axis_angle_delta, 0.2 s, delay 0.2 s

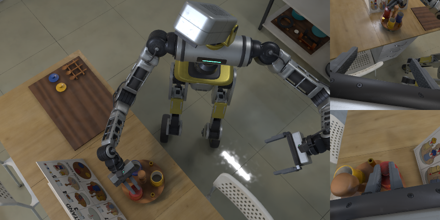R 587 -260 131, 51 59 -63, 76 -66 0, 17. L 465 249 381, 17 -75 -64, -97 -24 3, 110. Base. Camera 864 -126 1511, -43 -3 -90, -10 99 2

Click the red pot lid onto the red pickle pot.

right position: -0.1 0.1 -0.8; rotation: -0.52 0.85 0.01 1.1; gripper: 0.0
left position: 0.2 0.0 -0.1; rotation: 0.36 0.93 0.05 0.1
base: 0.0 0.0 0.0
